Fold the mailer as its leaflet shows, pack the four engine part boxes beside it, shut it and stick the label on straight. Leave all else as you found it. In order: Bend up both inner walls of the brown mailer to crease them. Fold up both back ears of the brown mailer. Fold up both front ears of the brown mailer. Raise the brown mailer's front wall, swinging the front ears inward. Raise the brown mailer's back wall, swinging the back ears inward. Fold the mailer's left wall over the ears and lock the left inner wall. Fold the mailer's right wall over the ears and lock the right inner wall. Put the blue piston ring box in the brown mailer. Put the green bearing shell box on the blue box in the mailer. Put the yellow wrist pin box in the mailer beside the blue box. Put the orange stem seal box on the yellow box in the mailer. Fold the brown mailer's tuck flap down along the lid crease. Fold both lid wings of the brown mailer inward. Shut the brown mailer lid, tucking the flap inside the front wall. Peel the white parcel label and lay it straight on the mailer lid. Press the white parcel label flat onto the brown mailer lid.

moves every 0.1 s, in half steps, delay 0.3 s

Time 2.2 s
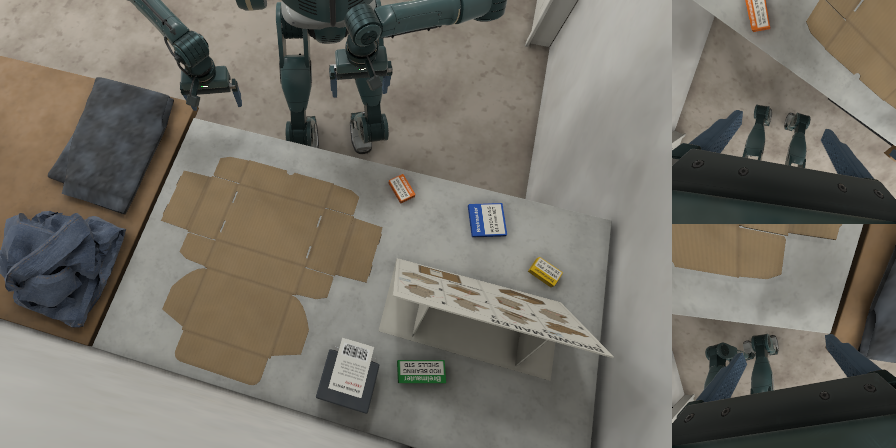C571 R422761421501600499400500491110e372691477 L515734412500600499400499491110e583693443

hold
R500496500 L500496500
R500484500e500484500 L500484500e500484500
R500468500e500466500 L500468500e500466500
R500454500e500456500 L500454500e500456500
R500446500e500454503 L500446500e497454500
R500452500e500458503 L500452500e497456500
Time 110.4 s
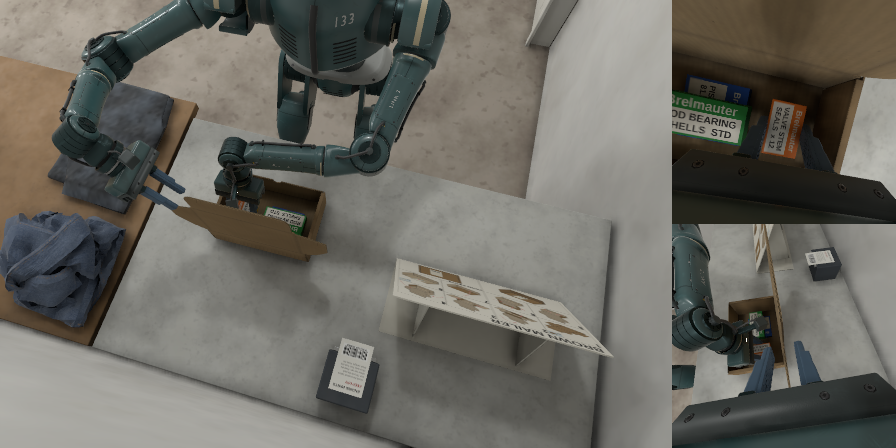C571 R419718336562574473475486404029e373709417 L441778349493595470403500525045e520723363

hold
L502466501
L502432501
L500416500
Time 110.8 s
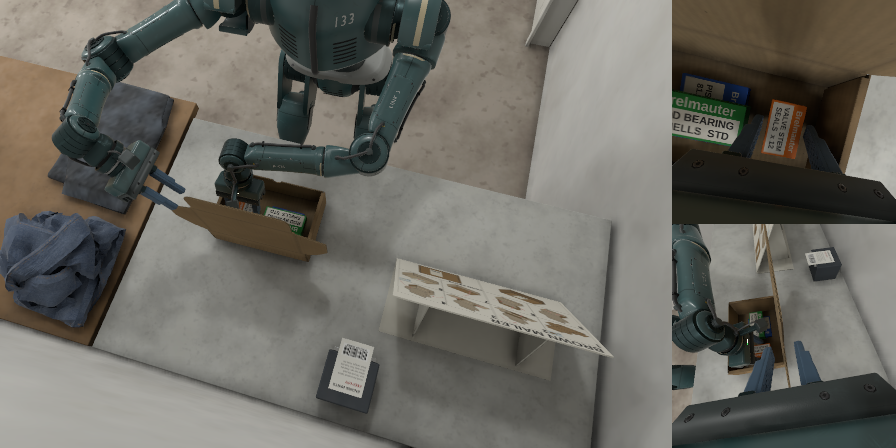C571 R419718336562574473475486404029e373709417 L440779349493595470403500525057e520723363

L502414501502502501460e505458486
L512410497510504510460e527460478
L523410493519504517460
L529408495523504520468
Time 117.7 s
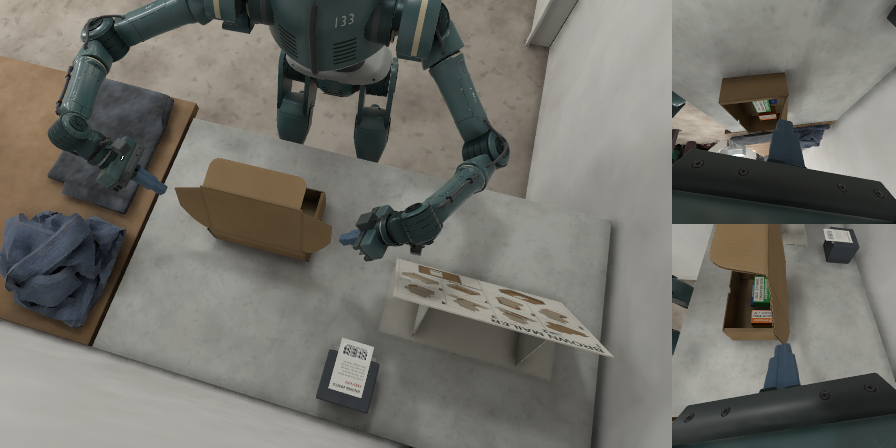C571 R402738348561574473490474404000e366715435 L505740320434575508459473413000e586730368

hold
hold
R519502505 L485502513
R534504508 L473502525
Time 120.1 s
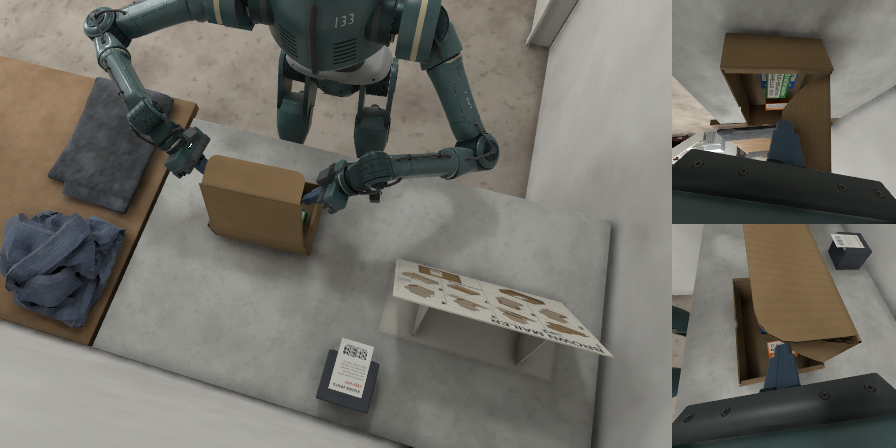C571 R434747359559572463476472407000e365717444 L483747346430572498475473407000e584741374

R436492488502474507500 L549492459498526493500
R437486477502474507540 L545488449498528493540
R449486468502472507540 L530486445499528492540
R462488464502474507540 L515488448499526492540
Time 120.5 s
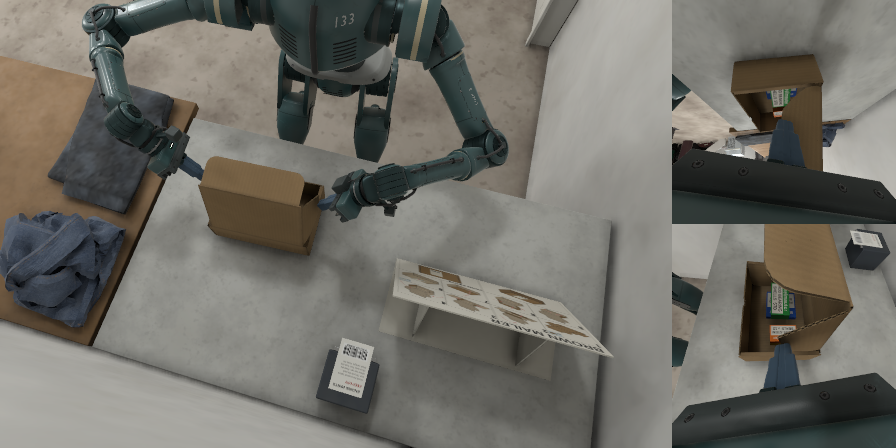C571 R422746360561575474493473404000e364715445 L494746342434575508459473413000e588737374

R482492464502476507540 L498492460498524493540
R498492466502478507540 L485492471498520493540
R512494464501486506537 L471494475498512496540
R521498463 L464498478498504499533
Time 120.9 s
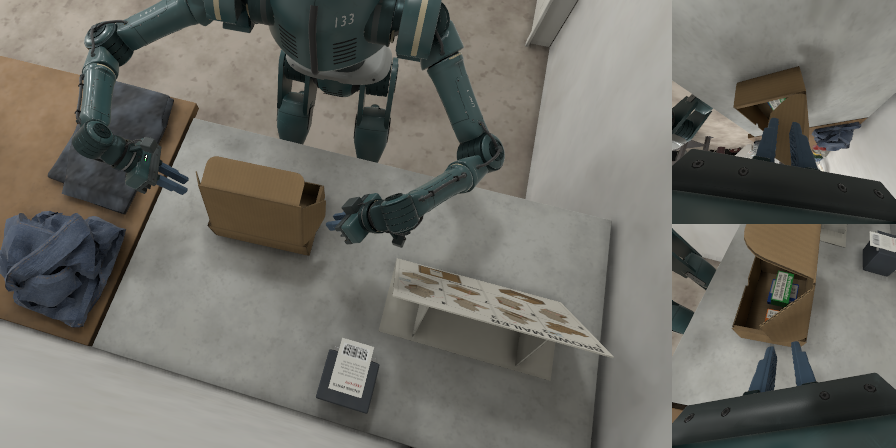C571 R412743353562578488513474404026e367717434 L499744330441578520440475424022e583732368

R517500478 L474500488
hold
hold
R500500500
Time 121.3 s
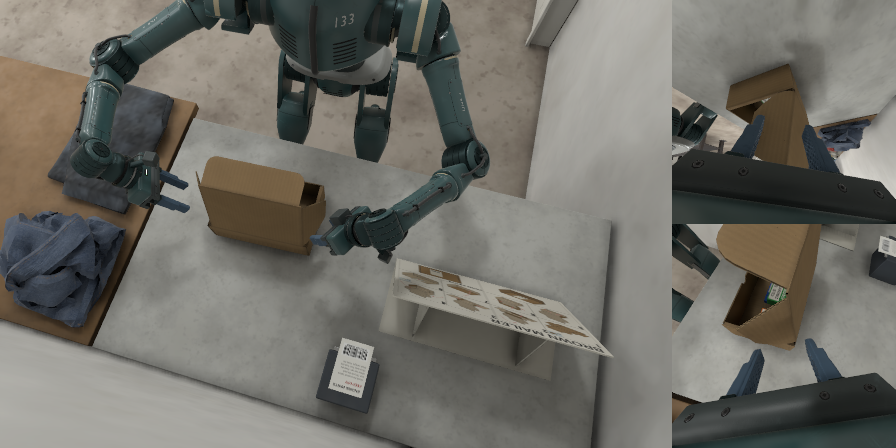C571 R415742346560580493523475406062e372718422 L493743325445580524434476429058e573728362

R501500498 L499500502
R511496496500498500500 L485496513500496500500
R522492494500494500500 L470492525500494500500
R528496499 L468496528
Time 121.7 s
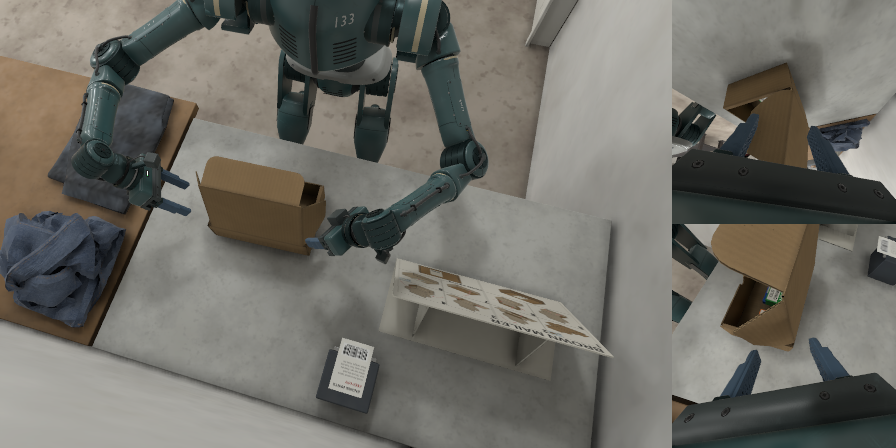C571 R415742346560580493522475406068e372718421 L493742325445580524434475429069e572728361

R530502508500498500497 L473502525500498500497
R533508510500500500497e498502506 L473508525
R537510508e500500500 L470510522500500500492
R538510506497500500492 L467510523499502502500
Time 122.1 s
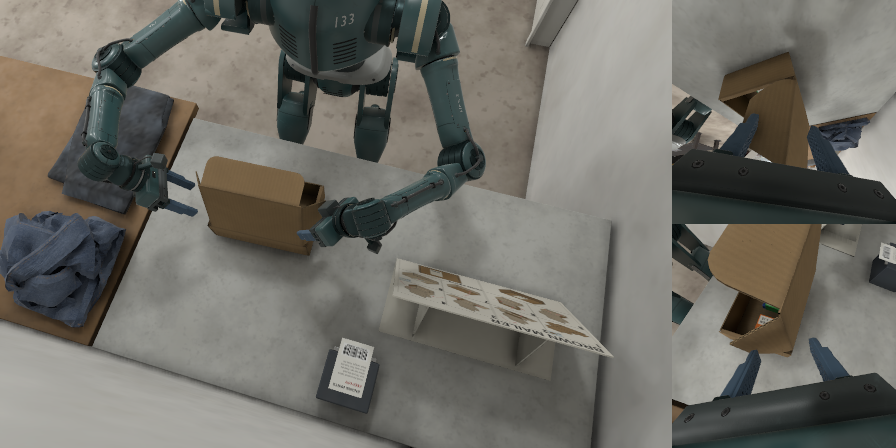C571 R420741345560580495525475406068e374718419 L487742330444580522436476427068e571729362

R535512507494500501487 L469512524496500502494
R523516510489500501500 L483518522488500503500
R510522513482500504500 L498522516481500505500e529514515
R503528515474502505500 L505528514475500506500
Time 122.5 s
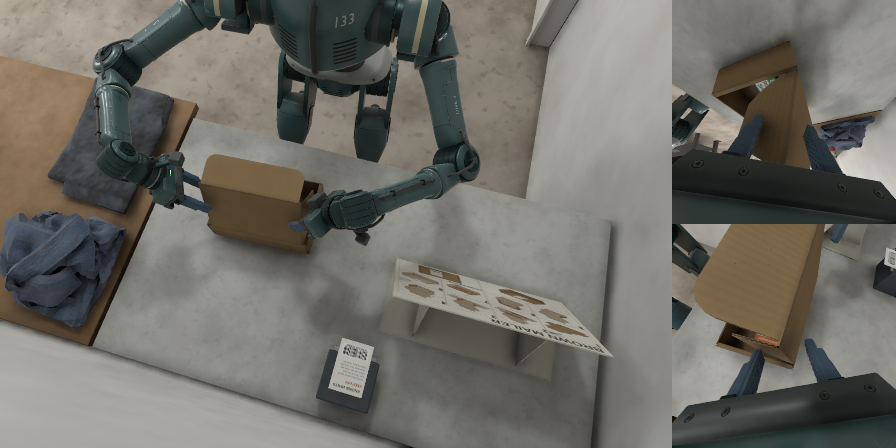C571 R427744347560580494525474407053e374718419 L481744335444580521436474427054e569731362

R502530514470502507500 L505530514471500508500
R502530514470500507500 L503528515468500508500
R503528512470500507500 L502528514470500507500
R503528510470500507500 L503530512472500506500
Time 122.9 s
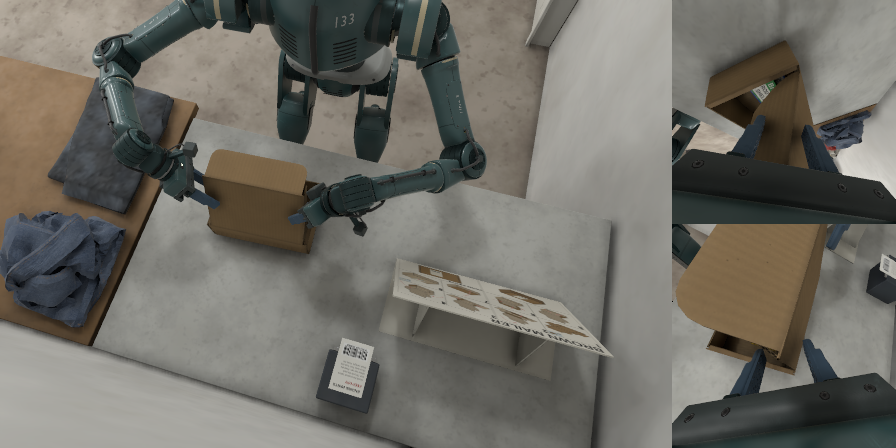C571 R430749350557580481526461412052e371721426 L481749339441580509437461433052e573734365

R498518509474500505536 L501526511475500506500
R482482507488504503500 L501518506485500503500
R465444506504510498500
R468428516515522494500
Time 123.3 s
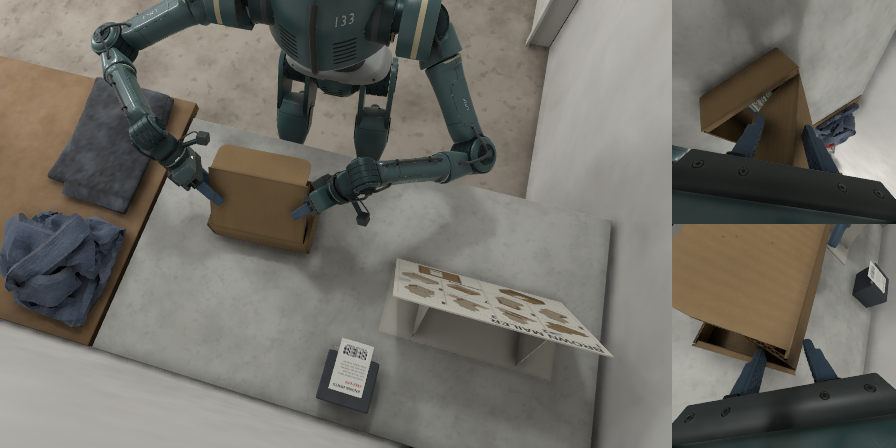C571 R430754353552577463529444422054e367722438 L481754342436577491440443443052e581739371

R481430528523530493500
R490432535527534491500 L500504500
R499438534527534491500
R523456525530530490500
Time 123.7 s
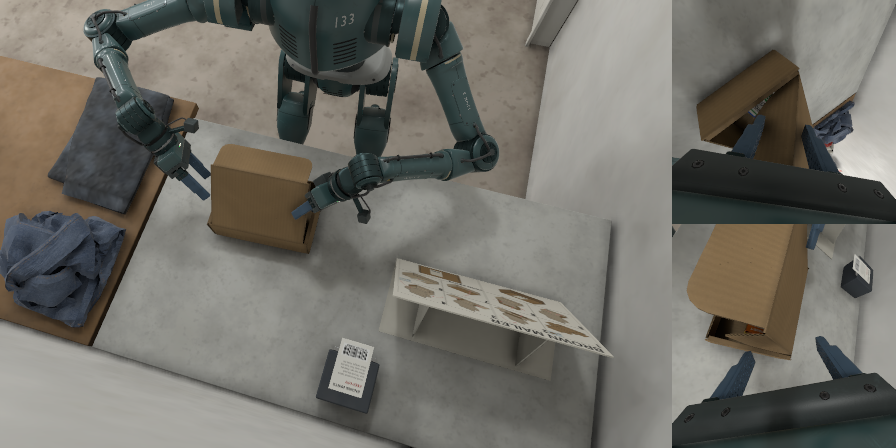C571 R425743356549577460518446418088e365717443 L481755342435575487441440446052e583740373

R550474513532528492500e510496447
R576496500532522494500
R592510492530518493500
R597518489529516492500
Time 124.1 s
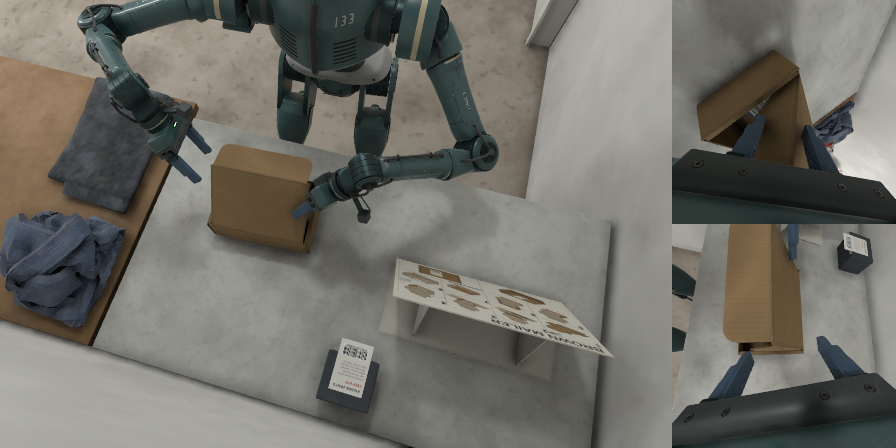C571 R427732362546582467494465406088e364712442 L481755342435575487441440446052e583740373

R591516489526514495500
R555510494515508497500
R517504498
R500500500
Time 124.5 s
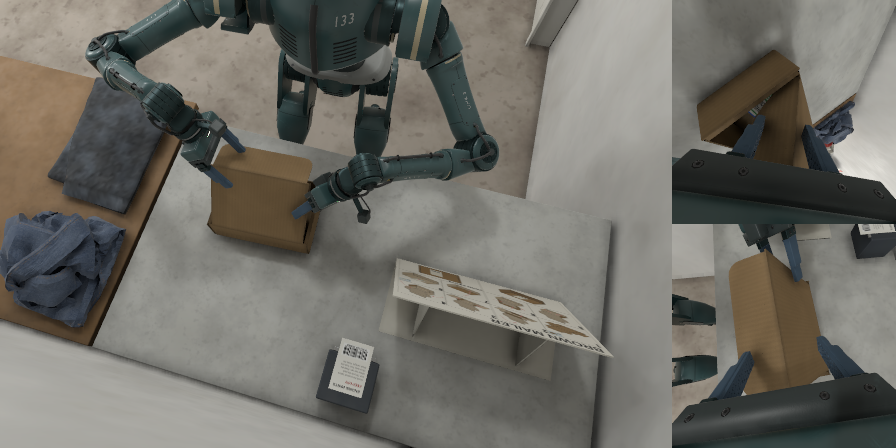C571 R447734361547586480480488403088e371715423 L481755342435575487441440446052e583740373

R500500500500500500500
hold
R498502499501500498500
R494516498507500498500
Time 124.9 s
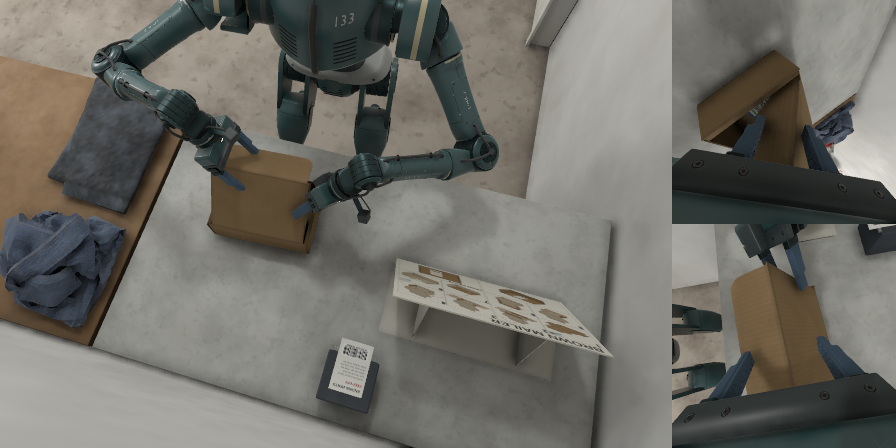C571 R452735360547586482477493403088e375716417 L481755342435575487441440446052e583740373

R490532497512498497500
R494538495515498497500
R496538492521500496500
R497542490528500494500
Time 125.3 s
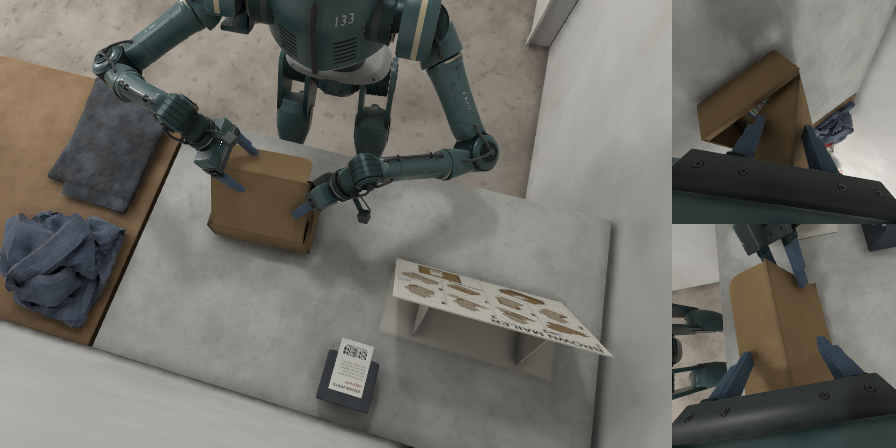C571 R451737360548587486477496403088e375717417 L481755342435575487441440446052e583740373

R497548490529500495500 L501500498500500500514
R497548490512500497500 L516492492
R498546493490500503500 L533482487
R498544499477500507500 L549466482
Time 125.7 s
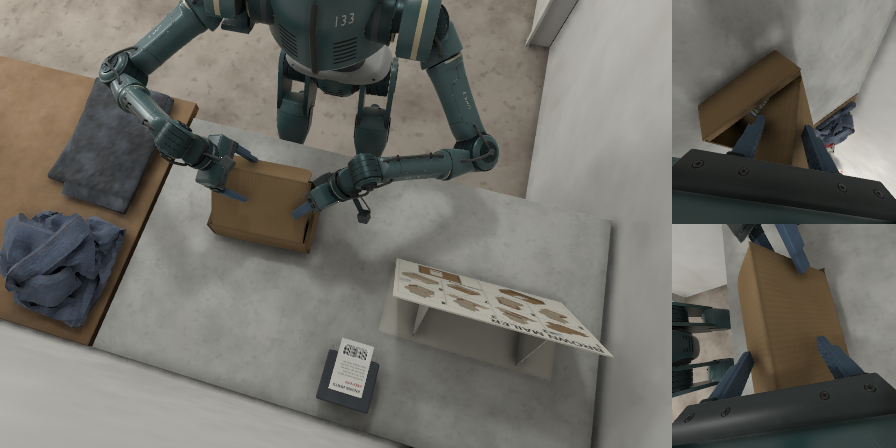C571 R450745358552586501478515404088e377720415 L481756342436576488440441446052e583740373

R499542502471500508500e480508535 L555460481
R501540506470500507500 L537472488
R502536507471500505500 L512490494
R503532510472500506500
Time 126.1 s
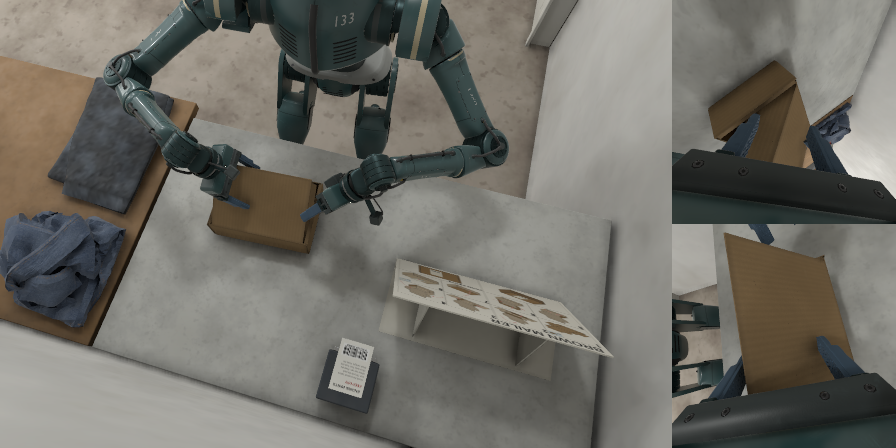C571 R450754358550586495478507403088e377724416 L490750339436575487441440446066e588737374

R501528511475500506500
R501518508485500503500
R501506506496500502500
hold
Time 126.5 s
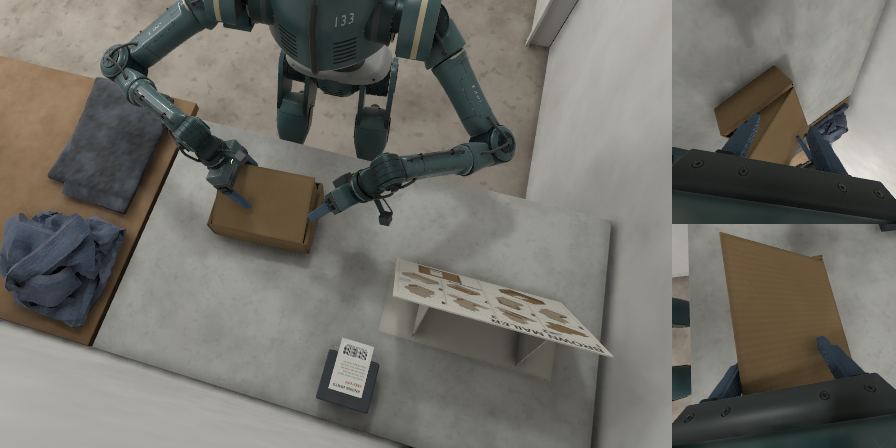C571 R450761359546585475478484404089e373726425 L493748338436575487441440446066e591735375

R500502503
R502502504503500500500
R503502512508500499500
R506502522515498497521
R506506525521498496500
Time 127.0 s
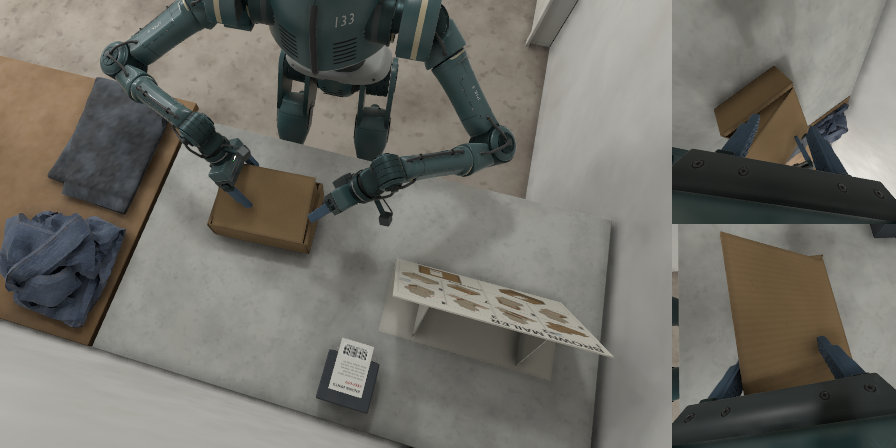C571 R450762360545585471478479405089e372726428 L493748338436575487441440446066e591735375

R504510521521500496500
R503518512514500498500
R502524507
R502528504
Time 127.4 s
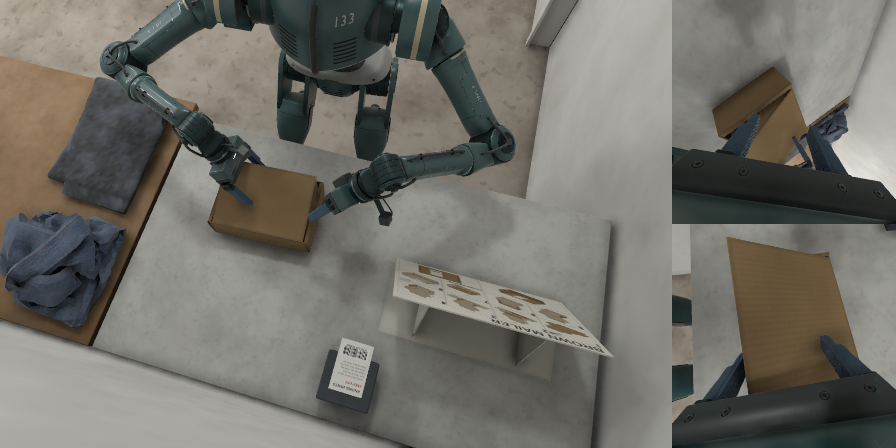C571 R451762363546586478478486403102e373726427 L493748338436575487441440446066e591735375

R502524501
R502520501
R500518500
hold
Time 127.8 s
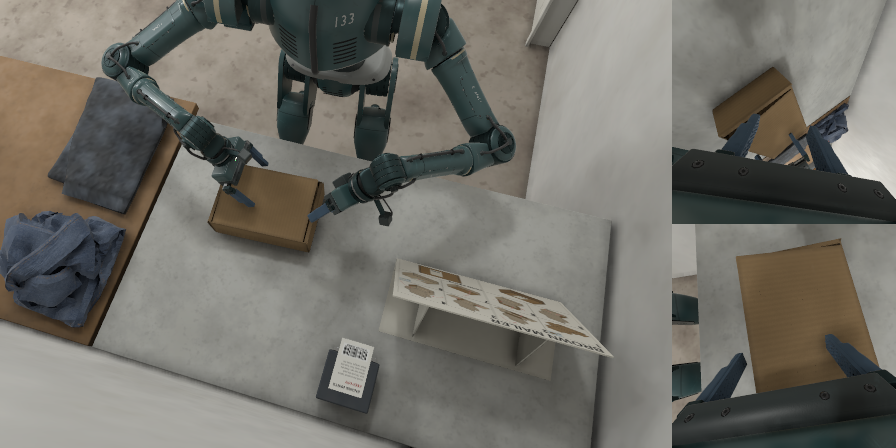C571 R451766365547586482478492403110e373727427 L493748338436575487441440446066e591735375

hold
hold
R500478500 L511514456485478503460
R502444494507504498460 L521526413467458507460
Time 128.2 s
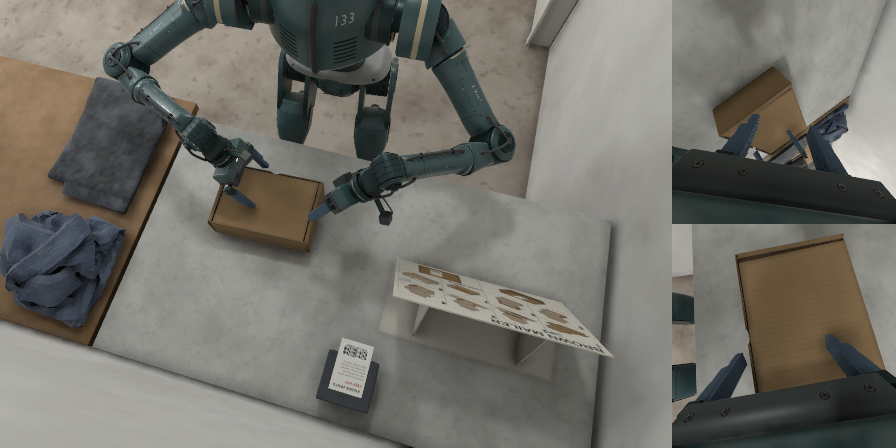C571 R451767365547586481478490403110e373728428 L493748339436575487441440446066e591735375

R507436458508528493460 L527528400460452510461
R510456425512554491460 L528526401460452510500
R510466405511566489460 L528526398460452510500
R510468402511568489460e532494442 L530526399458450508500
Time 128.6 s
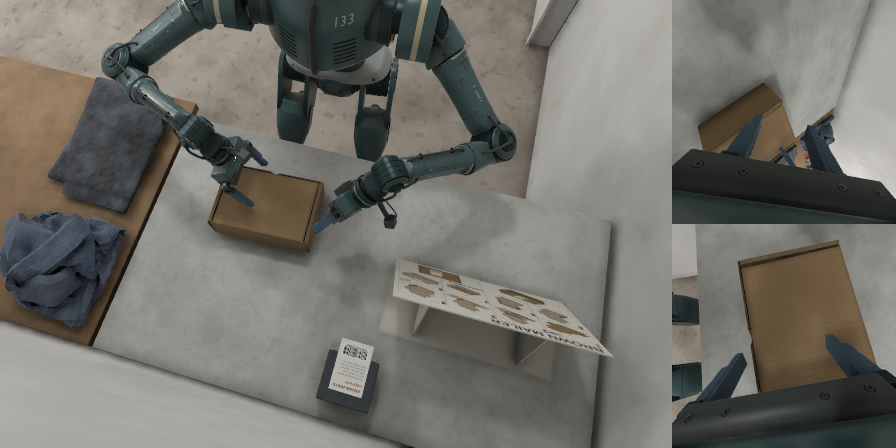C571 R451762365547586482477492403109e373726427 L495751329437571469450433445055e593737377

R508468405511568489460 L533524402457450510500
R508468405510568487460 L534522403457450510500e440568532
R508468405510568487460 L536522404460450510500
R508470408511568489460 L535522408460452510500
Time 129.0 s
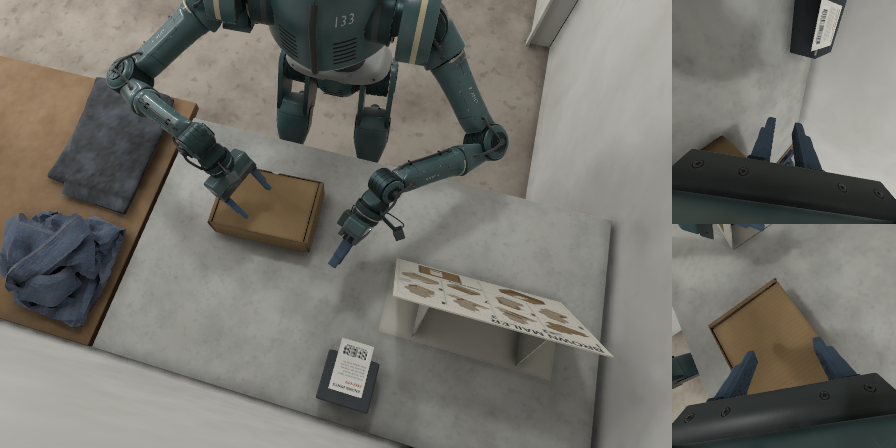C571 R453754346543585469437504422073e379726415 L501757307451552430474415455025e590747384

R506470414510564490460 L533522417463454509500e391556527
R505472418509562492463 L530522428467458507500e392536516
R503472417509562492500 L518516453476472505500
R506472414509564489500 L506508482
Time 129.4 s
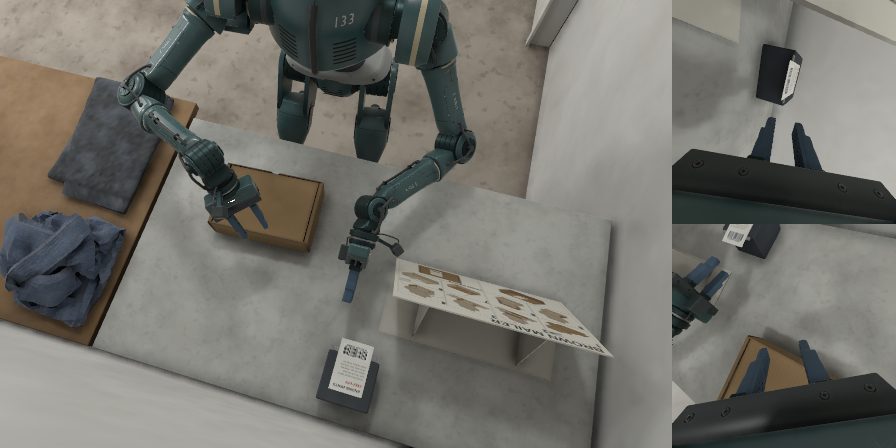C571 R455747325532585457408516463037e389723401 L509761287479524405493403477025e574761390

R508470410509568489500
R507470412510568490500
R505478438506548492500
R501492476502520497500
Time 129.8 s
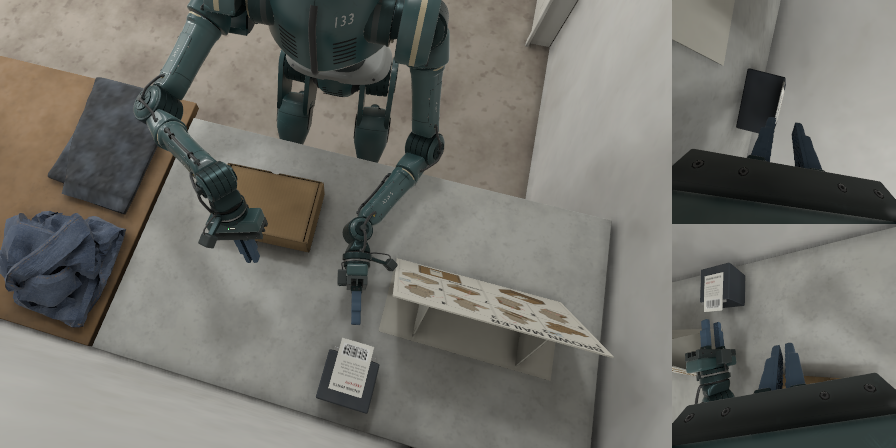C571 R456740307517586452404525510001e404718389 L513765276498507400500400493025e559766392

hold
R497500500
hold
L500508480e478500496
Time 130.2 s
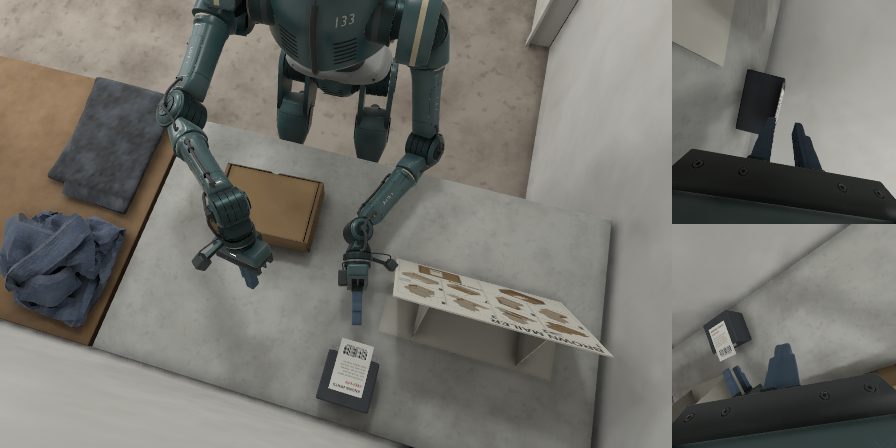C571 R457736294506588453415528544000e419710381 L513764276498507400500400493025e559766392

L503518454e454496487
L501518446e447490480
L501510453e455488480
L499504472e471490485
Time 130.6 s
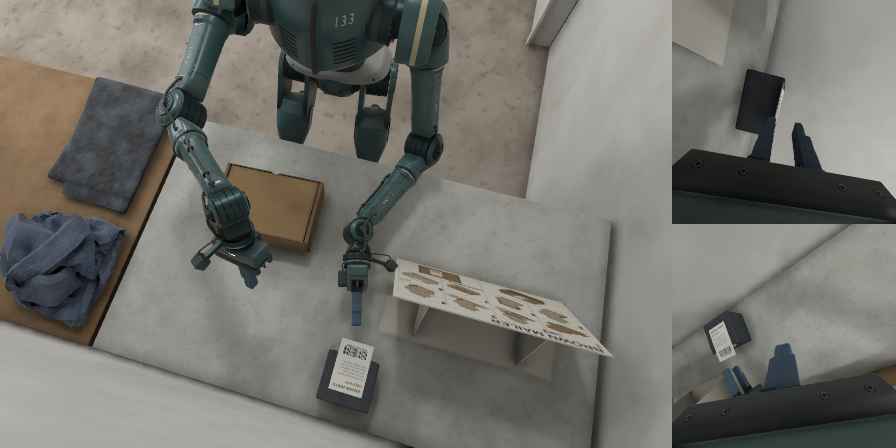C571 R457736294506588453415528543000e418710382 L513765275498507400500400493025e557766392

L499502489
hold
L500500500500500500476
hold
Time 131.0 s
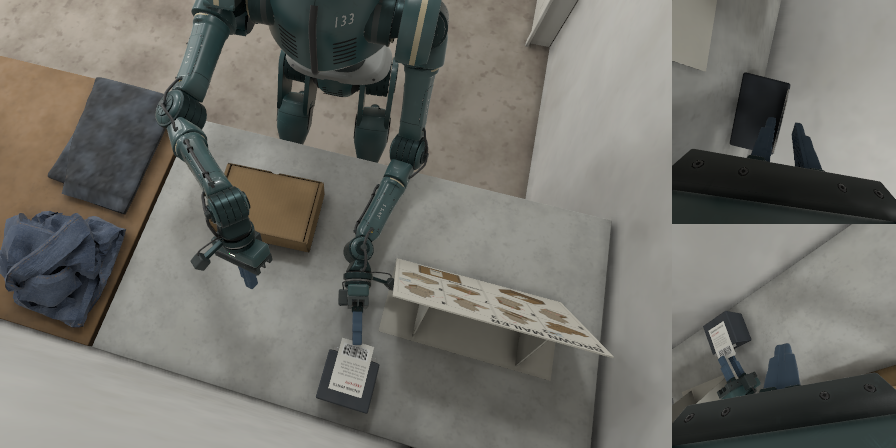C571 R457736294506588453414528543000e418710382 L513768265498507400500400493025e548763388

hold
hold
hold
hold
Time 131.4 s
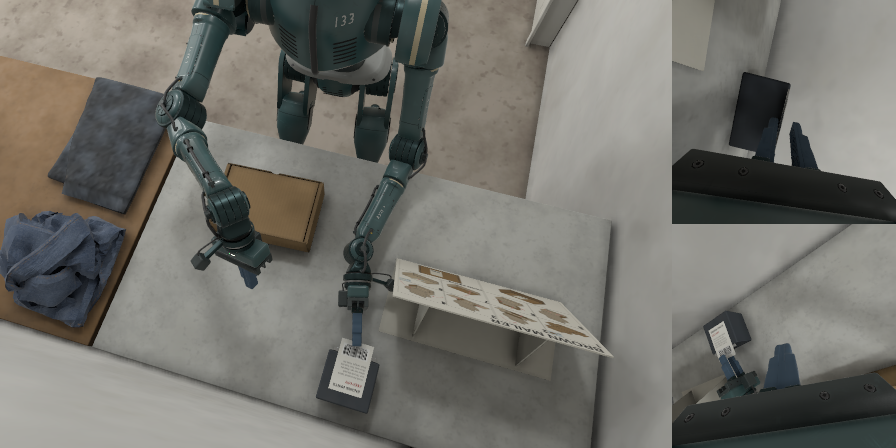C571 R457736294506588453414528543000e418710382 L513767265498507400500400493014e547763388

hold
hold
L500480510e496508512
L500458520e497514520
L498442536e510514523
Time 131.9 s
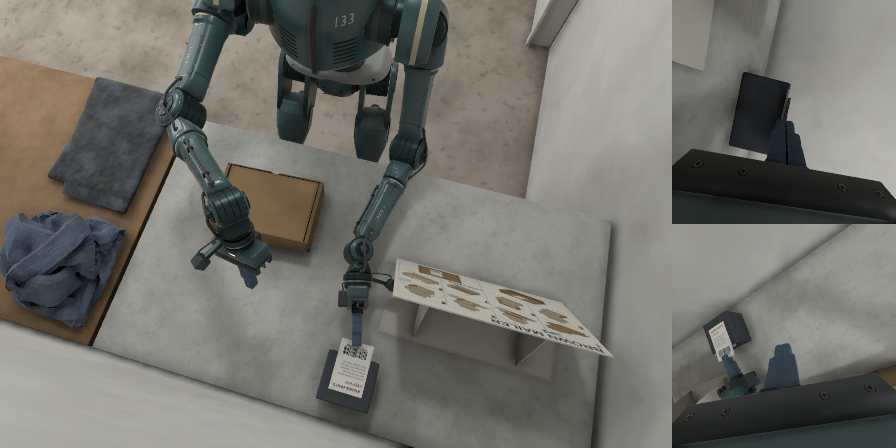C571 R457736294506588453414528543000e418710382 L513767265498507400500400493000e547763388

L489434544500502500500e521510519
L464446553501508498500e517510518
L439464559504512498500e505510516
L426476560504514498500e495508516
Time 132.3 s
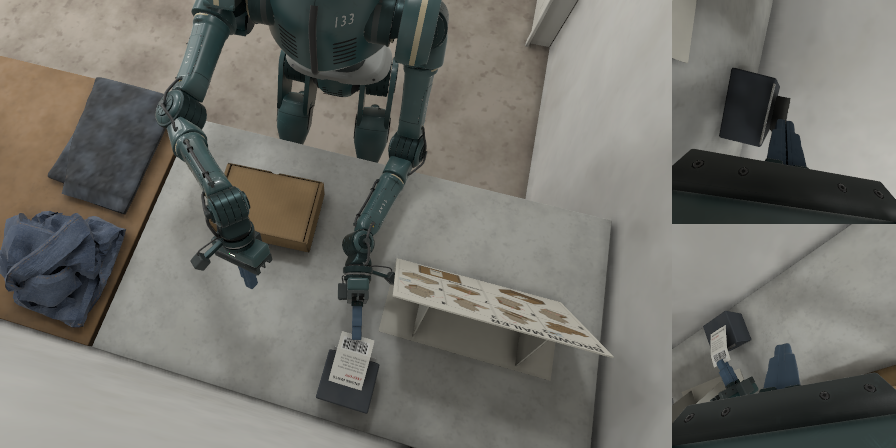C571 R457736294506588453414528543000e418710382 L513760269498507400500400493000e548765391

L422482559504516498500e491508515
L422484559504516498500e487506513
L422484559504516498500
L422484559504516498500
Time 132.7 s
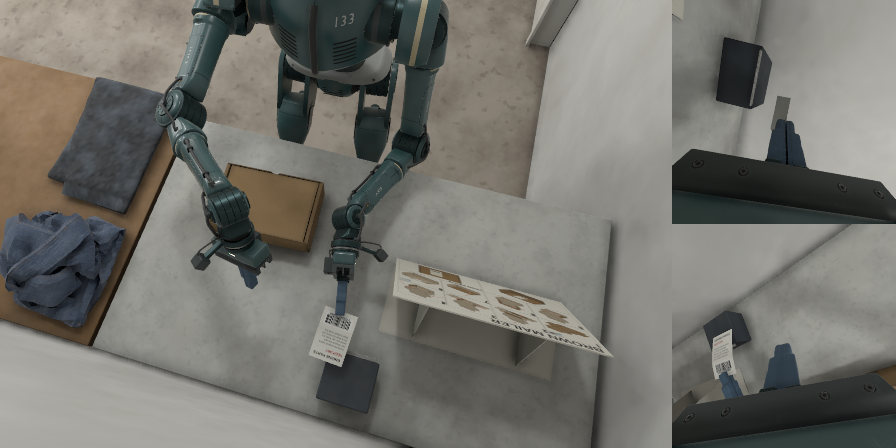C571 R457736294506588453414528543000e418710382 L502751282490510401498400490000e550767395

L424484560505516496500e480502507
L422484561507516498500e479500504
L429484556504516498500
L455490536503510500500
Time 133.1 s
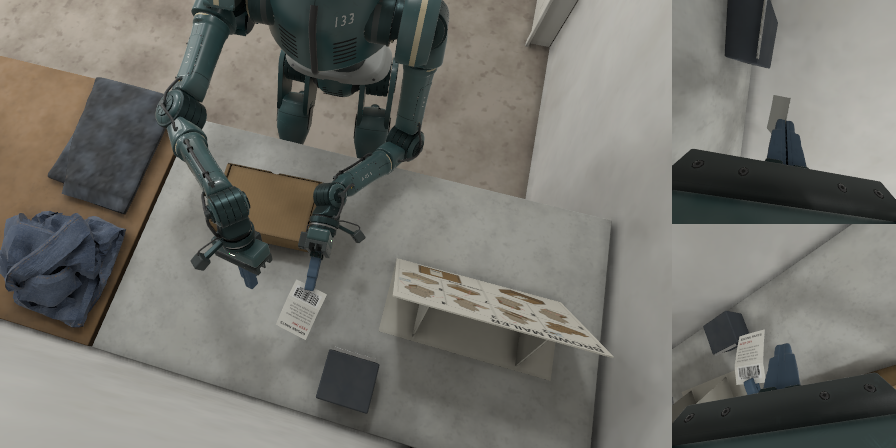C571 R457736294506588453414528543000e418710382 L485747295478513403495401488000e546769398

L484498511
hold
hold
hold
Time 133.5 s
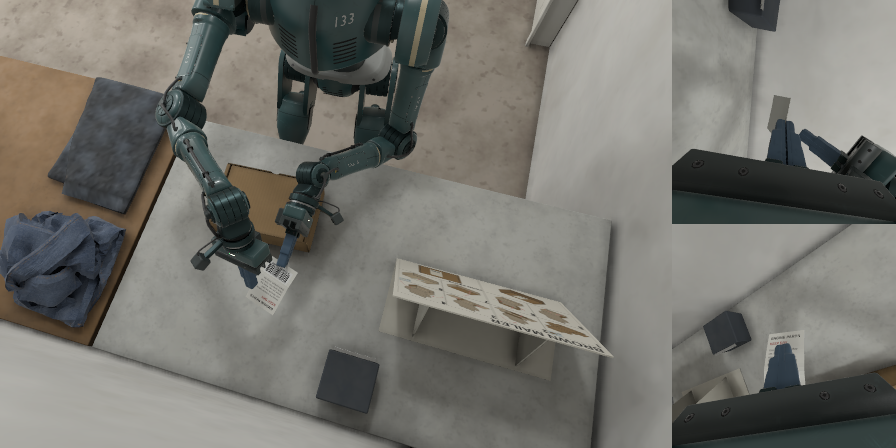C571 R457736294506588453414528543000e418710382 L471745306469517406492402485000e541769399

B498498502
B495494505
B491489508
B488484511
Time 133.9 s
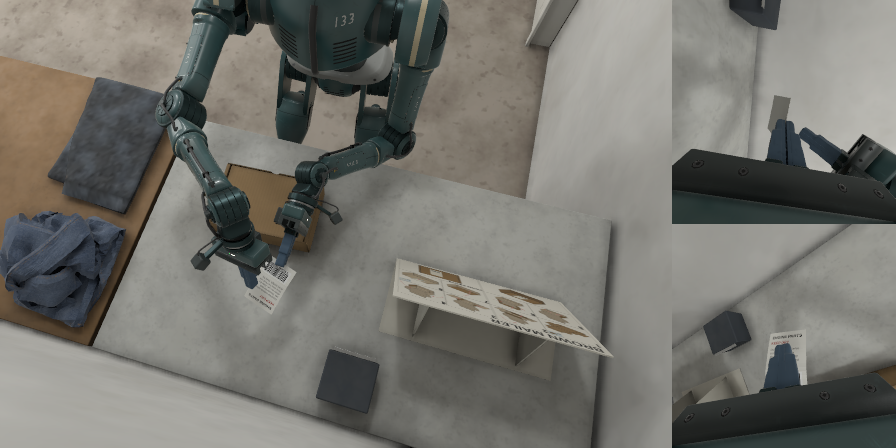C571 R457736294506588453414528543000e418710382 L470745306469517407492402485000e541769399

B485480514
B482477517
B479474520
B477470522
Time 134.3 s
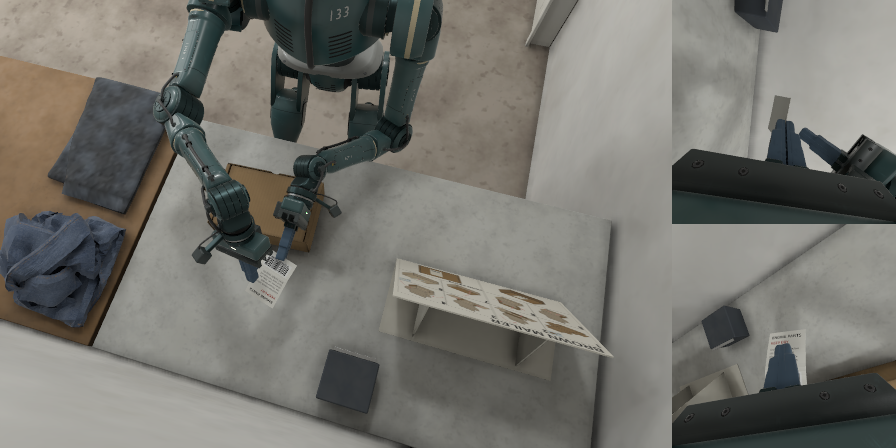C571 R457736298507588453413528541000e417710384 L470745310471517406492402484000e539769404

B475467524
B474465526
B472463527
B471462527
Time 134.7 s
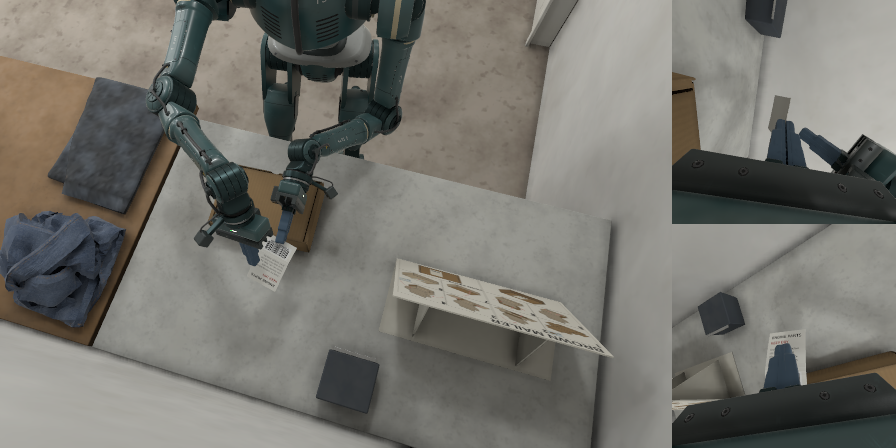C571 R457736307510588454411528535000e412710390 L470745321477517404493402484000e532769418

B471462528
B471462528
B472462528
B472463527
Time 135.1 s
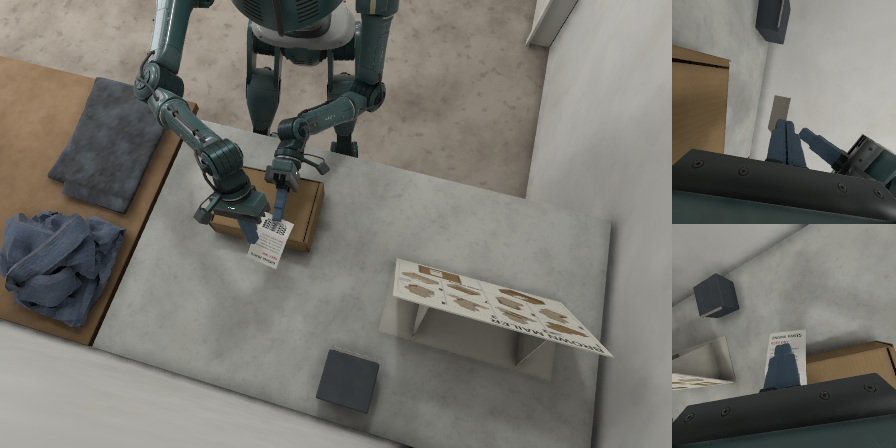C571 R456736320514588455408528528000e404710399 L467744334485517403495402484000e522769436

L500500500 B473465526
B475467524
B477470522
B479473520
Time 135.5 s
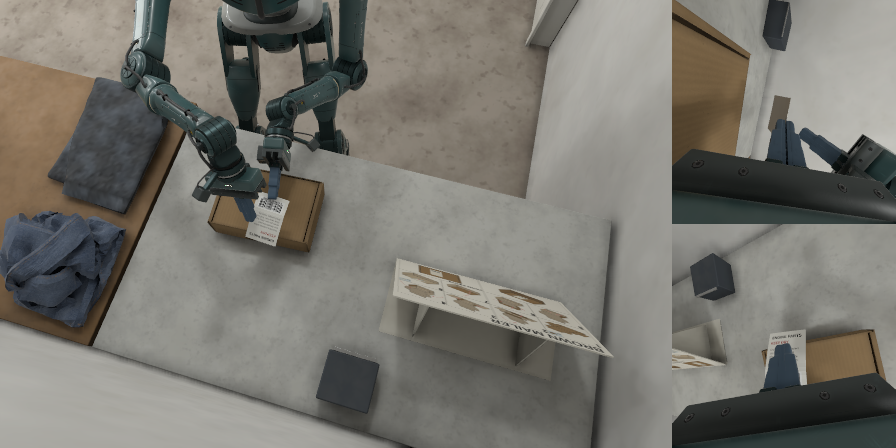C571 R454736332517588456406528520000e395710407 L464745347494517402496402483000e510769453

B482476518
B485480515
B487484512
B490489508
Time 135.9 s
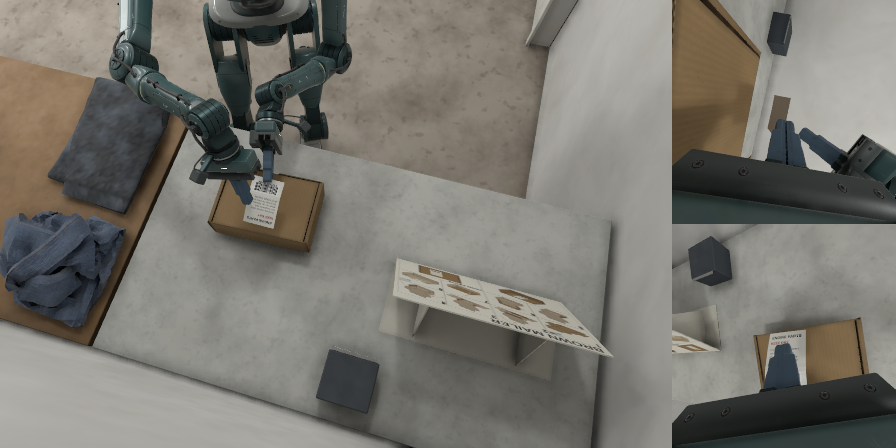C571 R451736342520588457405528514000e388710413 L461744358500517401497402483000e499769467

B494493505
hold
hold
hold
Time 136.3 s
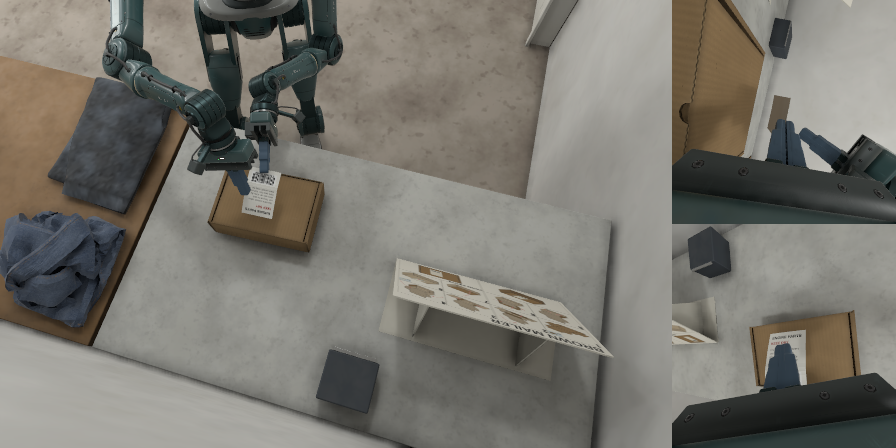C571 R450736347522588458405529511000e384710416 L459744363503517402498402483000e493769474

hold
hold
R501524496504508495500 L483526502
R499546492506516492500 L468552506
R499558489509520492500 L474558505
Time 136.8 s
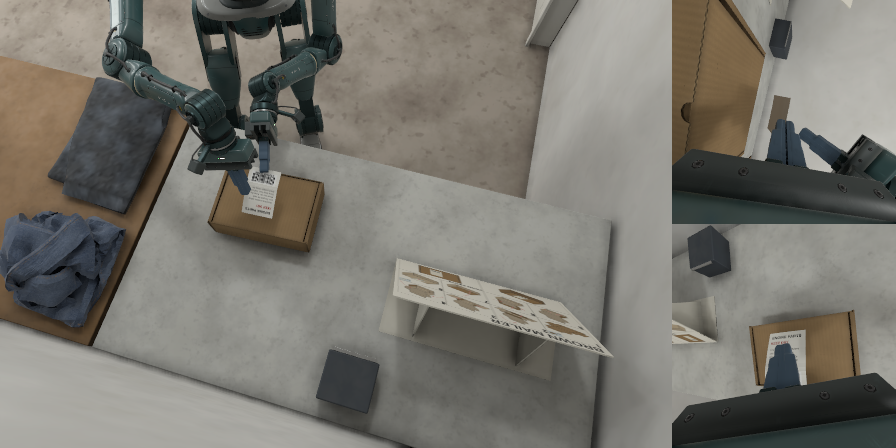C571 R450736347522588458405528511000e383710416 L459745363503517402498402483000e492769475

R500556490509520489500 L486550505e495508519
R503554490509520489500 L498544506
R500554490507520490500 L501538508500502500500
R500554490507520490500 L501530508
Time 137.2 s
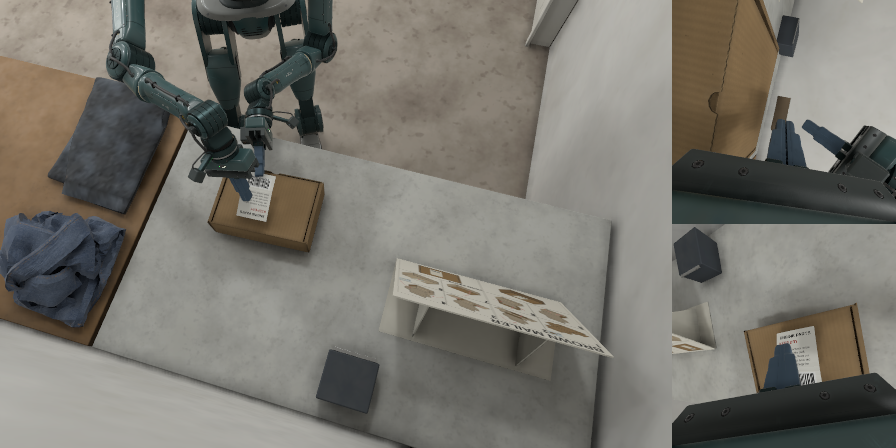C571 R450744345522589460408532521000e385714417 L454753364503517402498402483000e488770479

R502556491507520490500 L501526508
R502548494505512494500 L502514504
R498542499
R500532500500500500500
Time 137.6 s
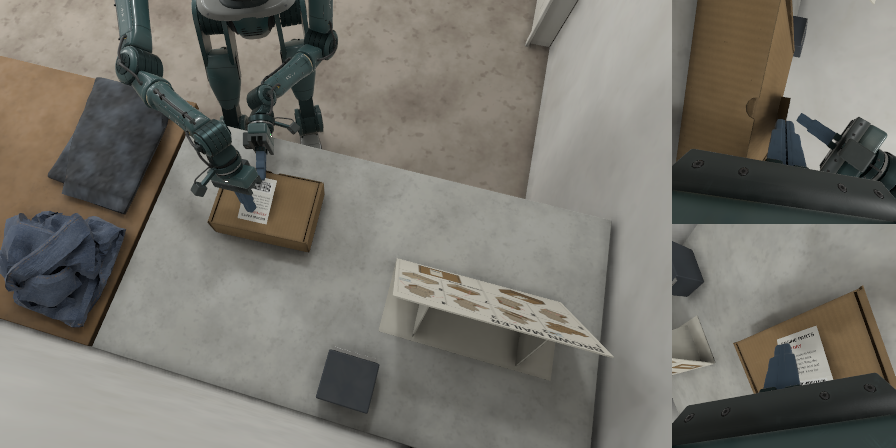C571 R450756343523590462415537537000e387719418 L454761366503517402498402483000e489772483

R500524500
hold
R500510500
hold
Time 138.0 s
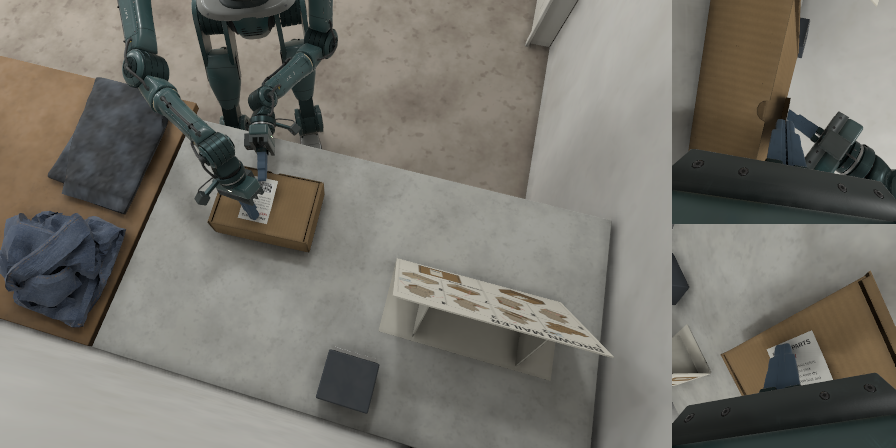C571 R450765342523590463418539542000e389723420 L454763366503517402498402483000e489772484

hold
L500500500500500500514
hold
hold
hold
